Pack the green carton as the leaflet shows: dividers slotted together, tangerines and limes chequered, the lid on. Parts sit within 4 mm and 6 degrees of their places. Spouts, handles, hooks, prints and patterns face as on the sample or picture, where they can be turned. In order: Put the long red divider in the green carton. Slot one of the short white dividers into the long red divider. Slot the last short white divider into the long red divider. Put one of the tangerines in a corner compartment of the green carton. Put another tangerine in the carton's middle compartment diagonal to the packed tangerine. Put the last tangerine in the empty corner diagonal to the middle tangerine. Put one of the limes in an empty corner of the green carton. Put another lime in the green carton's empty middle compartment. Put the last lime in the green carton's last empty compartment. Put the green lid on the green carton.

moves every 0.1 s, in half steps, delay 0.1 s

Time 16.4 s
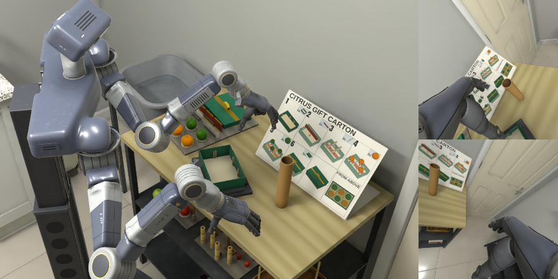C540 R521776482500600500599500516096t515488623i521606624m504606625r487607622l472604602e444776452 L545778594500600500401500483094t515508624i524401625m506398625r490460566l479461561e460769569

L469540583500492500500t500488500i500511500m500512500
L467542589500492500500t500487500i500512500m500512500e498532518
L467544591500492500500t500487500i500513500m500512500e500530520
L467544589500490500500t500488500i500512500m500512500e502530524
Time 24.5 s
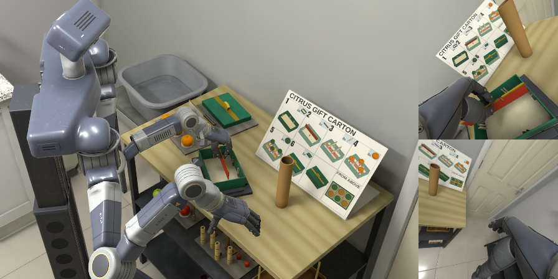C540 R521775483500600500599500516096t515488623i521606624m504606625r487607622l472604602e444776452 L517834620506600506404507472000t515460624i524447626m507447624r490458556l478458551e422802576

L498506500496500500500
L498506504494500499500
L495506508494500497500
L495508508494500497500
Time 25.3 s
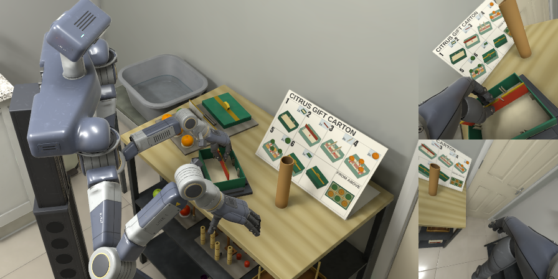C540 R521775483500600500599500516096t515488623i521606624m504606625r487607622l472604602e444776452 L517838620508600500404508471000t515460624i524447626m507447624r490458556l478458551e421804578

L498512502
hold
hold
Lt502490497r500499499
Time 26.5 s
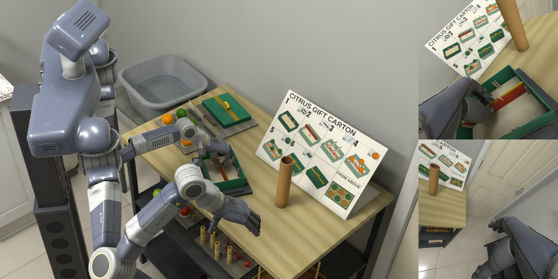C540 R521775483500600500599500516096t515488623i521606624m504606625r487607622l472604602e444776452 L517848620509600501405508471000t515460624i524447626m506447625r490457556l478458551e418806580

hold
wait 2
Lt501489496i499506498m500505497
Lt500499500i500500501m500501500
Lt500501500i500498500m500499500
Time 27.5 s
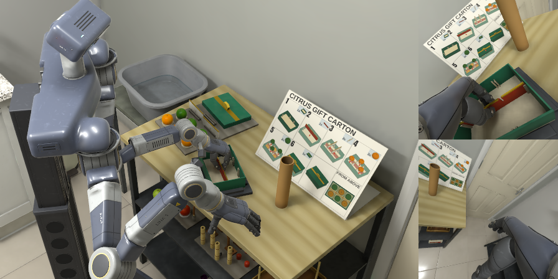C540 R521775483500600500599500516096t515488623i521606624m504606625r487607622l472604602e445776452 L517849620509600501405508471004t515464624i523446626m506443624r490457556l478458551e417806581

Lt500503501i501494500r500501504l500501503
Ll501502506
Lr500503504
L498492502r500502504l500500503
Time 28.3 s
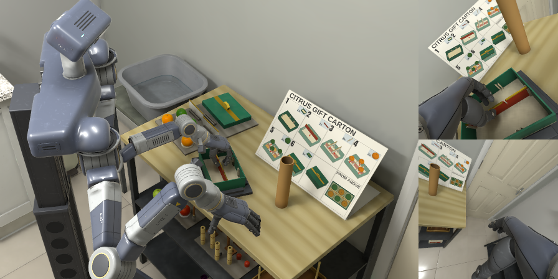C540 R521775483500600500599500516096t515488623i521606624m504606625r487607622l472604602e444776452 L517844621509600501405509471014t515468625i524439625m506440625r490460565l478460559e419805579

L488452563500492504500l501500501
L485476589500488504500
L484492601500488502500e548506527
L481500603498490502500e551506531
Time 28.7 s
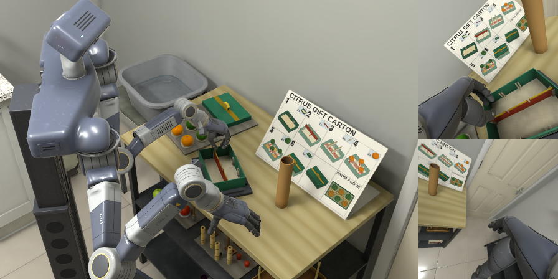C540 R521775482500600500599500516096t515488623i521606624m504606625r487607622l472604602e444776452 L514833635506600501407506465014t515468625i524439625m506440625r490460566l479461560e427804580

L481502603498488502500e552506538
L482502601500488502500e554502542
L482502601500488504500e556498544
L484502601500488504500e559494548
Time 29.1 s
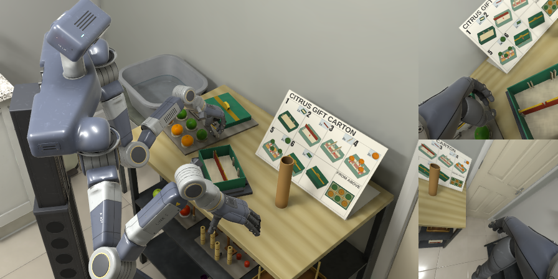C540 R521775483500600500599500516096t515488623i521606624m504606625r487607622l472604602e444776452 L511834658504600500410504457014t515468625i524439625m506440625r490460566l479461560e439805588

L481502603500490502500e559490550
L482504599500490502500
L485512591500490502500
L487526567502490502500
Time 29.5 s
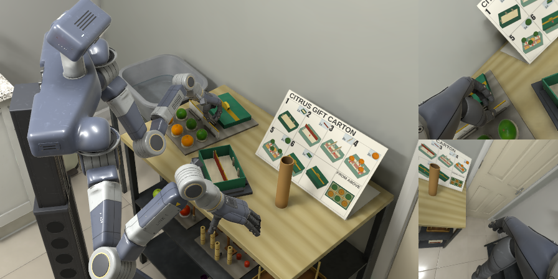C540 R521775483500600500599500516096t515488623i521606624m504606625r487607622l472604602e444776452 L507835679501600500413501450014t515468625i524439625m506440625r490460566l479461560e452803600

L490542535502492500500
L495540514500494500500
L498520504
hold
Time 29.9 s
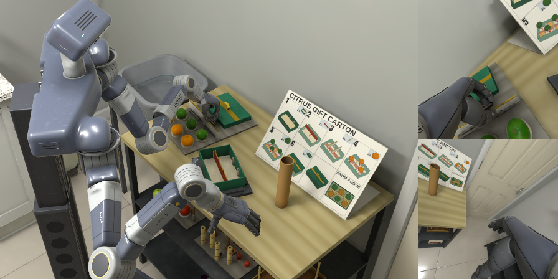C540 R521775483500600500599500516096t515488623i521606624m504606625r487607622l472604602e444776452 L506842687500600500416500446014t515468625i524439625m506440625r490460566l479461560e454804605

hold
hold
L498518500e498502496
L498534498e492504495
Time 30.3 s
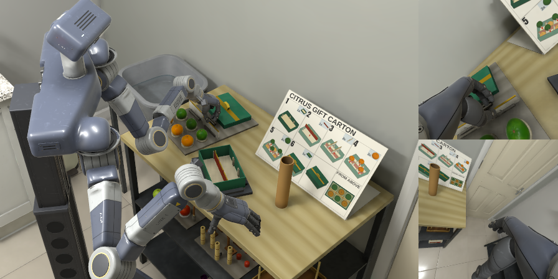C540 R521775483500600500599500516096t515488623i521606624m504606625r487607622l472604602e444776452 L506843687500600500416500445014t515468625i524439625m506440625r490460566l479461560e453804605

L498534500
L496526502
L496516502
hold
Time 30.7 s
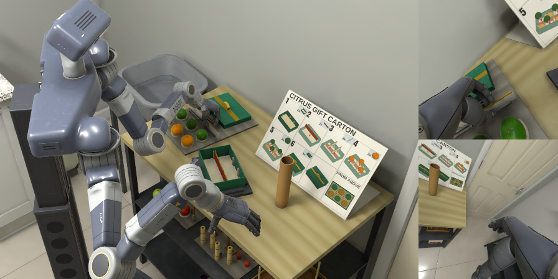C540 R521775483500600500599500516096t515488623i521606624m504606625r487607622l472604602e444776452 L506850686500600500416500445014t515468625i524439625m506440625r490460566l479461560e451805605

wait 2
Lt500494499i500505500m500504500
hold
Lt500494500i500506500m500504500
Lt500496500i500506500m500504500
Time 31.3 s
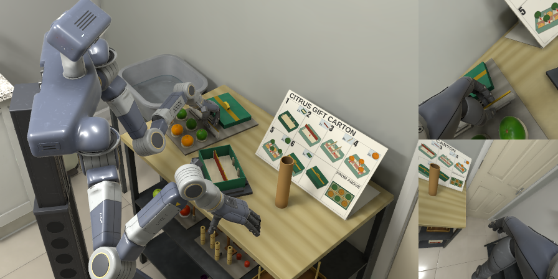C540 R521775483500600500599500516096t515488623i521606624m504606625r487607622l472604602e444776452 L506850686500600500416500445007t515464624i524442626m506442625r490460566l479461560e451805605

Lt500497500i500506500m500504500
Lt500497500i499504500m500504500
Lt500498499i499503499m501500500
Lt500493498i498504498m500501499r500500499l500500499
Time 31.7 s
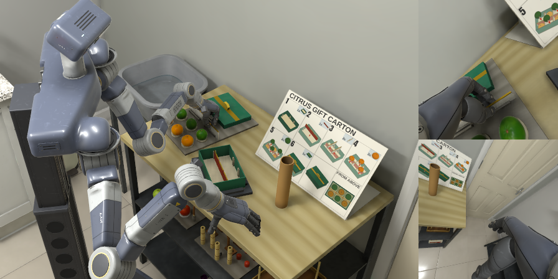C540 R521775483500600500599500516096t515488623i521606624m504606625r487607622l472604602e444776452 L506850686500600500416500445000t515462625i525447626m506446625r490460566l479461560e451805605

Lt501488496i498505498m500503498r500500497l500500497
Lt501487495i498506497m499504497
Li499507498m500505498r500500497
Li499508497r500500497l501500498
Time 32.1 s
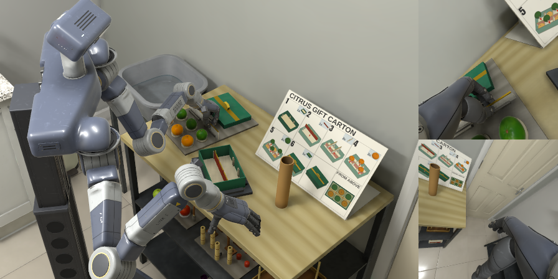C540 R521775483500600500599500516096t515488623i521606624m504606625r487607622l472604602e444776452 L506850686500600500416500445000t515460624i523447626m506446625r490460564l479460557e451805605

L498488502t501489496l501499498
L498466502r500500497l501499498
L498444500500502500500r500500497l500500498
L498426498500508500500
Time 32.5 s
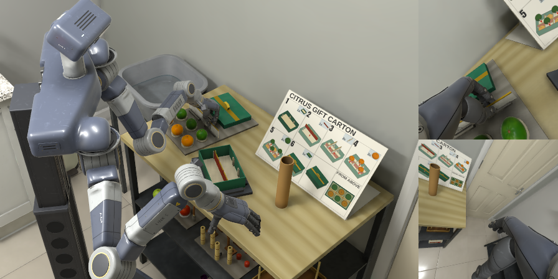C540 R521775483500600500599500516096t515488623i521606624m504606625r487607622l472604602e444776452 L506847686500600500416500445000t515460624i524448626m507447625r490460561l479460555e452805605

L499426492500516500500i498506498m499505497r500499497l500500498e529482507
L500438482502528500500e523486508
L503456470502534500500
L506472458500536500500r499499499l500499499
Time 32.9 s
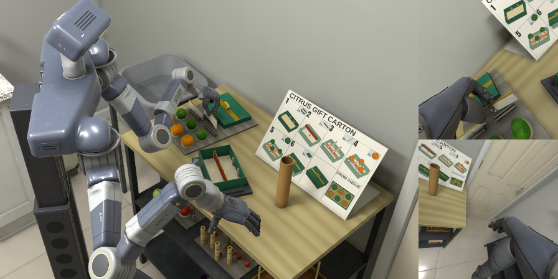C540 R521775483500600500599500516096t515488623i521606624m504606625r487607622l472604602e444776452 L506833685500600501412501453000t515460624i524448626m506446625r491460558l479460553e457802606

L505484452500538500500
L505494448500538500500
L507500446500536498500t502488497r500498499l500499499
L507502446500536498500e487506491
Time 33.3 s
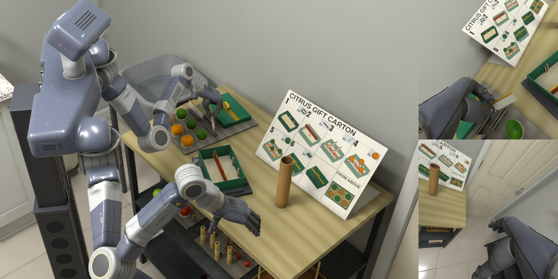C540 R521775483500600500599500516096t515488623i521606624m504606625r487607622l472604602e444776452 L508828673500600502401501484000t515460624i524448626m506446625r490459557l478459552e455803606

L505500446500536500500e491504491
L505500446500536500500e491504493
L507502448500538498500
L507502448500538498500
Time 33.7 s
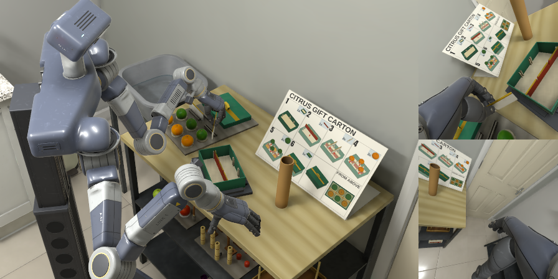C540 R521775483500600500599500516096t515488623i521606624m504606625r487607622l472604602e444776452 L510828663502600503400501508000t515460625i524447626m506446625r490457556l478458551e452805604

L505500448500536500500
L505500446500536500500
L507500446500536498500
L507500448500536498500e501498494
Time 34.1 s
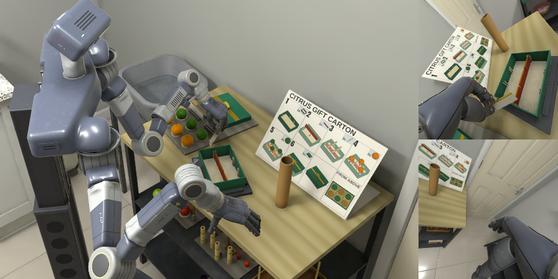C540 R521775483500600500599500516096t515488623i521606624m504606625r487607622l472604602e444776452 L512828649503600503408502540000t515460625i524447626m506446625r490457556l478458551e449806603

L505500448500536498500e503496492
L505500446498536498500
L507500448498536498500
L507500448500536498500
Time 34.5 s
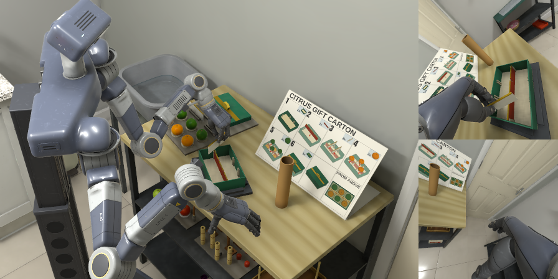C540 R521775482500600500599500516096t515488623i521606624m504606625r487607622l472604602e444776452 L514828636505600502423503564000t515460625i524447626m506446625r490457556l478458551e449806602

L505500448500536498500
L505500448500536498500
L507500446498538500500
L507500446498538500500e515488491
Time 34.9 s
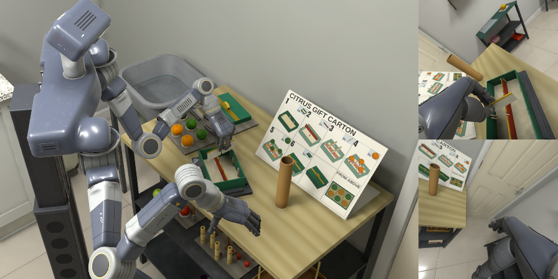C540 R521775483500600500599500516096t515488623i521606624m504606625r487607622l472604602e444776452 L516829624507600501444503583000t515460625i524447626m506446625r490457556l478458551e449806602

L505506454500534498500
L504516462500530498500
L500516476498522498500
L499508492498510500500
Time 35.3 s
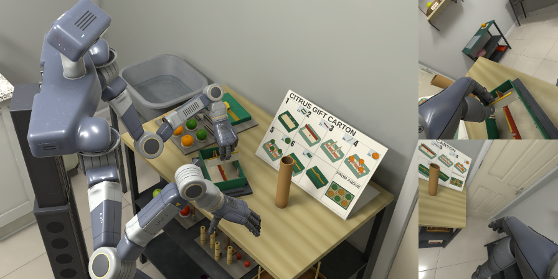C540 R521775482500600500599500516096t515488623i521606624m504606625r487607622l472604602e444776452 L518830613507600499468503595000t515460625i524447626m506446625r490457556l478458551e451804601

hold
hold
hold
L498504502500494500500
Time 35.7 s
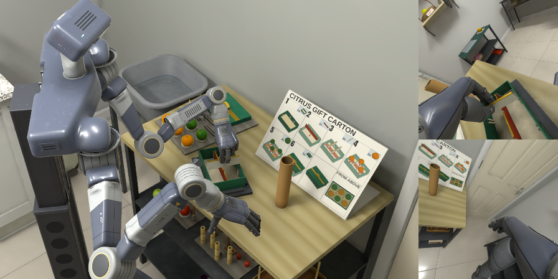C540 R521775483500600500599500516096t515488623i521606624m504606625r487607622l472604602e444776452 L518832612507600498473504596000t515460625i524447626m506446625r490457556l478458551e451804601

L500510502498488502500
L500512502498490502500
L498512502
L496510502
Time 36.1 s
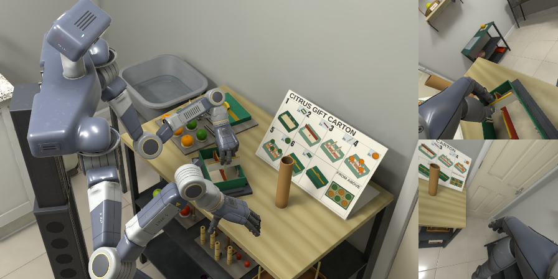C540 R521775482500600500599500516096t515488623i521606624m504606625r487607622l472604602e444776452 L519834612506600497467505594000t515460625i524447626m506446625r490457556l478458551e450805601

L496506502500500500500
L498504502498500504500t503488496m500505498
L500504502497500508500
L502504502497500508500
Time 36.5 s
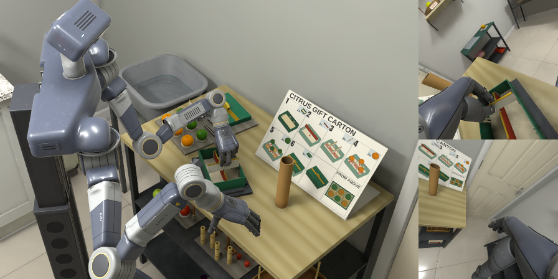C540 R521775482500600500599500516096t515488623i521606624m504606625r487607622l472604602e444776452 L518836612504600496467505594000t515460625i524447626m506446625r490457556l478458551e450805601

L502506502499500506500
L500510502
L498514502
L498518502
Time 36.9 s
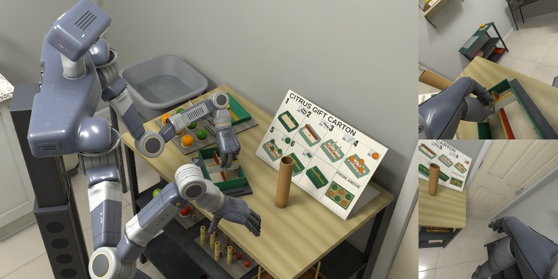C540 R521775483500600500599500516096t515488623i521606624m504606625r487607622l472604602e444776452 L519837612500600496466504594000t516460625i524447626m507446625r490457556l478458551e452804602

L498520502
L498512502
hold
L498504504
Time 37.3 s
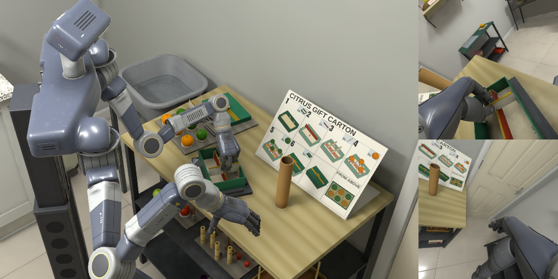C540 R521775482500600500599500516096t515488623i521606624m504606625r487607622l472604602e444776452 L519840612500600496466504594000t516460625i524447626m507446625r490457556l478458551e451805602

hold
L496504502t502486494i498508497m499507496
L496510502498500500500t503478490i497512495m499511494
L496518502498500498500t504475488i496513494m499512493
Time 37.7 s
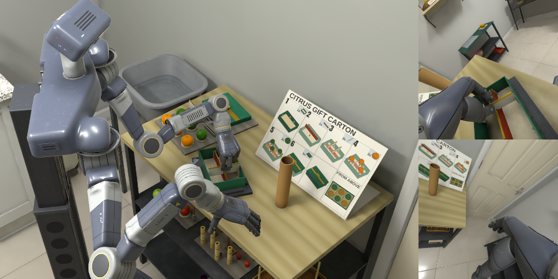C540 R521775483500600500599500516096t515488623i521606624m504606625r487607622l472604602e444776452 L519841612501600496466504594000t515460624i524447626m506446625r490457556l478458551e451805602

L496518504m499512494
L498514502
L498508502
hold
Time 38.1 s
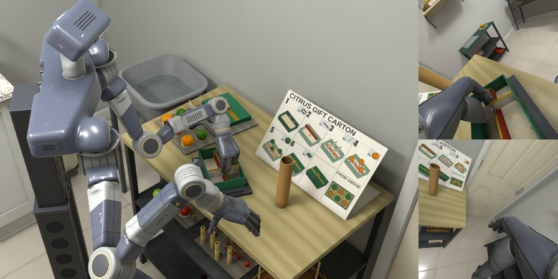C540 R521775483500600500599500516096t515488623i521606624m504606625r487607622l472604602e444776452 L519844612501600495466505594000t516459624i523447626m508446625r490457556l478458551e450806603

hold
Lt502487495i499507497m498506497
Lt500499500i500500501m500501500
Lt500501500i500498500m500499500
Lt500503500i500497500m501497500
Lt500503499i500494500m501496499
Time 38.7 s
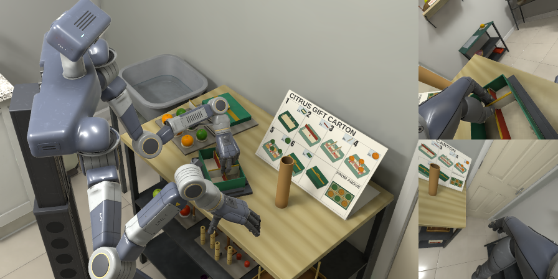C540 R521775482500600500599500516096t515488623i521606624m504606625r487607622l472604602e444776452 L519844612501600495466505594000t516461624i524446627m508445625r490457556l478458551e449806603

Lt500506500i501491500m500494500r500501502l500501501
Lt500507500i500491499m499496500r500503503l501502505
Lt499507501i500492499m498498501r500502506l500501503
Lt499507501i500498499r500501504l501501506
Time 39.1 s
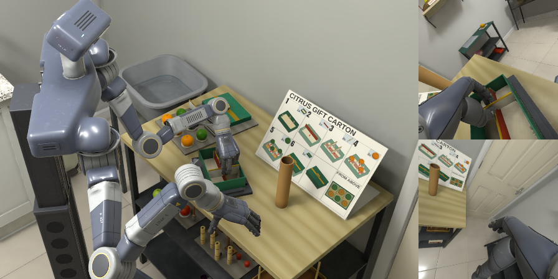C540 R521775482500600500599500516096t515488623i521606624m504606625r487607622l472604602e444776452 L519844612501600495466505594011t516465624i524440626m508439625r490459558l478460554e449806603

Li500501499l500501504
Lt499505501r500500502
L498500502r500500502
L498492504502502500500t500504501r500500502l501500501
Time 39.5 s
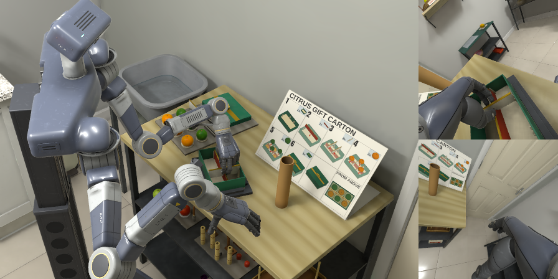C540 R521775482500600500599500516096t515488623i521606624m504606625r487607622l472604602e444776452 L519844612501600495466505594013t515468624i524439625m507439626r490460562l478461558e449806603

L498482504504506500500r500500502l501500501e513490493
L498474502506508501500t500499500r500500502
L498474500506508501500t500496500r500500502
L498480500504506500500
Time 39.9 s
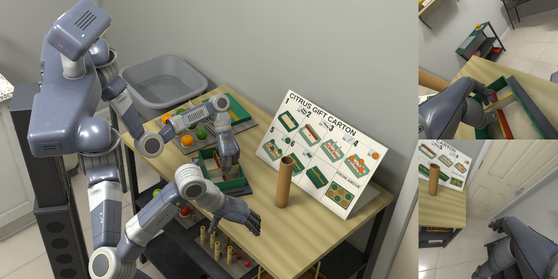C540 R521775483500600500599500516096t515488623i521606624m504606625r487607622l472604602e444776452 L519840612501600499471501596016t515470625i523439625m507439626r490460565l479461559e451805602

L498490502
hold
hold
hold
Lt500494500i500504501m500506500
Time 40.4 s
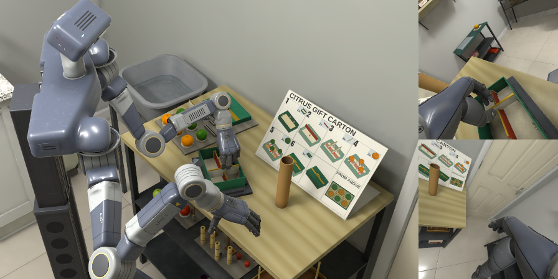C540 R521775483500600500599500516096t515488623i521606624m504606625r487607622l472604602e444776452 L519838613500600500473500596013t515467625i523439625m507439626r490460566l479461559e452804602

hold
Lt500494500i500505500m500506500
Lt500494500i500507500m500506500
Lt500497499i500504499m500501499
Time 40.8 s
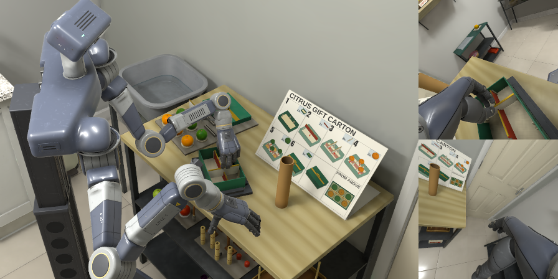C540 R521775482500600500599500516096t515488623i521606624m504606625r487607622l472604602e444776452 L519838612500600500473500596001t515461625i524444626m507446626r490460566l479461559e452804602

Lt501490497i499507498m499506498r500500499l500500499
L496504502t502478491i497511495m499511494r500500497l500500498
L496514502t504468484i496516493m498516491l500500497
L498522502t503476489i497512495m498512494r500500497l501499497
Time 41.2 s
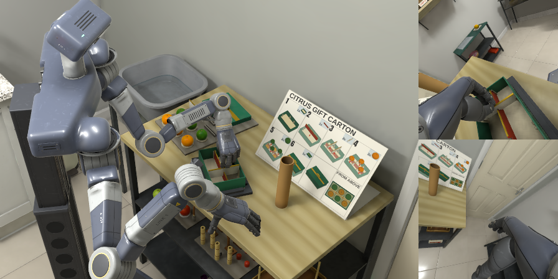C540 R521775483500600500599500516096t515488623i521606624m504606625r487607622l472604602e444776452 L519839612500600500473500596000t515456624i523449625m507450625r490460564l479461558e452804602

L498524502t502486493i499507497m498506497r500500497
L496528502t503475487i497513494m498511494r500500497l501499498
L496528502r500500497l500500498
L498522504t502479491i497511496m500509496l500500498
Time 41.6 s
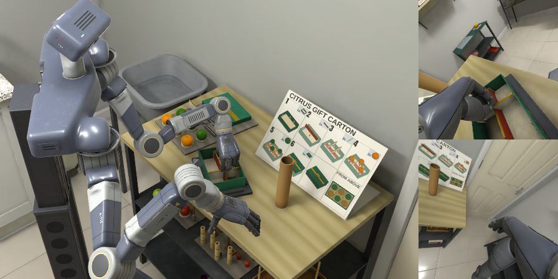C540 R521775482500600500599500516096t515488623i521606624m504606625r487607622l472604602e444776452 L519844612501600500473500596000t515454623i523449625m504453623r490460560l479460555e451805603

Lt502485494i498509496m501504498r500499498l500500498
L498508502t501487495
Lt500493497i498508497m499501499r499499500l500499500
L496508502t500498499i498505498m501499501r499500502l500500502
